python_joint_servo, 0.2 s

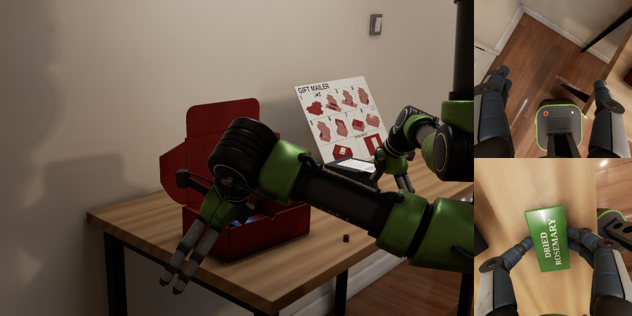R joints 81 -19 111 24 -60 131, 155 -539 17, -9 -7 -99, -76 65 2, 50, tips 0 -38 144, 12 27 146, -12 30 145. L joints -9 -7 115 40 -80 86, 500 89 122, 46 -5 -89, -10 -99 1, 126, tips 0 76 146, 12 -74 147, -12 -74 147. Torso joints 688. Base. Camera 273 820 501, 20 -94 -27, -98 -21 1
right.servo_j([1.417, -0.326, 1.941, 0.412, -1.051, 2.283])
right.gripper.move(0.050)
right.move_thumb(0.000, -0.038, 0.144)
right.move_index(0.012, 0.027, 0.146)
right.move_middle(-0.012, 0.030, 0.145)
left.servo_j([-0.155, -0.129, 2.004, 0.690, -1.402, 1.495])
left.gripper.move(0.126)
left.move_thumb(0.000, 0.076, 0.146)
left.move_index(0.012, -0.074, 0.147)
left.move_middle(-0.012, -0.074, 0.147)
torso.move(0.688)
base.move(0.000, 0.000, 0.000)

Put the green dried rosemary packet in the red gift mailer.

right.servo_j([1.414, -0.326, 1.954, 0.400, -1.070, 2.296])
right.gripper.move(0.035)
right.move_thumb(0.000, -0.016, 0.140)
right.move_index(0.012, 0.004, 0.139)
right.move_middle(-0.012, 0.020, 0.144)
left.servo_j([-0.155, -0.128, 2.004, 0.689, -1.402, 1.496])
left.move_thumb(0.000, 0.075, 0.146)
